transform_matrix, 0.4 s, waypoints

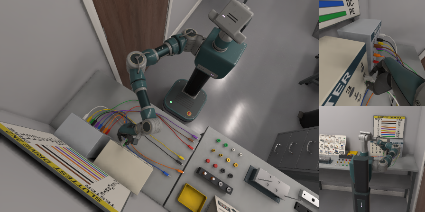R 712 -151 124, 56 6 -82, 0 -100 -8, 9, tips 15 30 124, 15 64 125, 7 43 69, -10 41 61, -22 40 55. Base. Camera 704 -1 1003, -28 -11 -95, -55 84 6
matrix: 0.826 0.001 0.563 0.712 -0.043 -0.997 0.065 -0.151 0.562 -0.077 -0.824 0.124; gripper: 0.009; thumb: 0.015 0.030 0.124; index: 0.015 0.064 0.125; middle: 0.007 0.043 0.069; ring: -0.010 0.041 0.061; little: -0.022 0.040 0.055
base: 0.000 0.000 0.000

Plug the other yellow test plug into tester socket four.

matrix: 0.819 0.156 0.553 0.678 0.086 -0.985 0.151 -0.130 0.568 -0.077 -0.820 0.146; index: 0.015 0.064 0.126; middle: 0.007 0.043 0.074; ring: -0.010 0.041 0.066; little: -0.021 0.039 0.059
